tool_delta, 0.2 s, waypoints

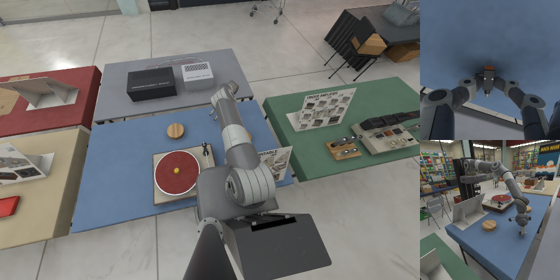R 117 996 800, -13 99 7, -75 -6 -65, 14, tips 0 -23 176, 30 125 157, 0 14 178, -30 125 157. Base. Head -10 63. Camera 1027, 0 89 45, 100 0 0

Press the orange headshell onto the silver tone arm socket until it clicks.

R509502473500500500486t500523490i500493506m500467482r500493506 B500500500
